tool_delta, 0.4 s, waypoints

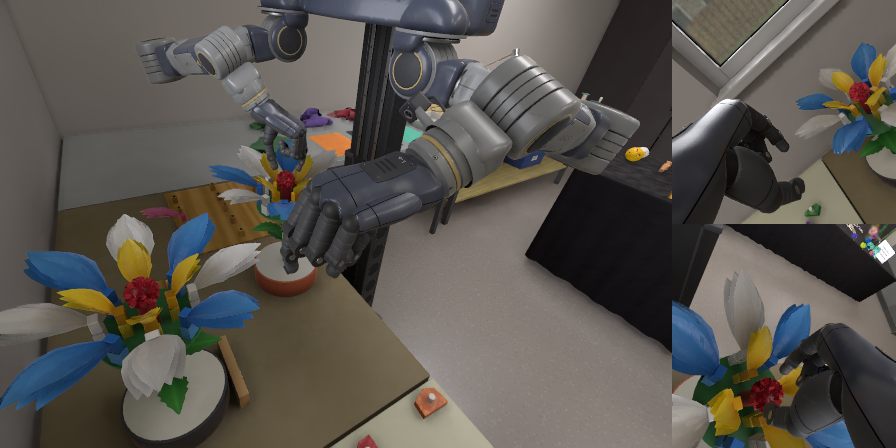R -81 303 654, 0 100 -5, 100 0 7, 21, tips 15 22 125, 15 73 126, 6 43 75, -10 40 66, -21 39 59. L -1 220 247, -32 94 -12, 88 35 34, 19, tips 15 -23 125, 15 -71 126, 7 -44 75, -10 -40 66, -21 -39 59. Base. Camera 625, 5 57 82, 100 -9 0

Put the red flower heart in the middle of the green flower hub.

R500500500500500500506t500492501i502508501m499503513r500500500l500500500 L500500500500500500499t500500500i500500500m500500500r500500500l500500500 B500500500
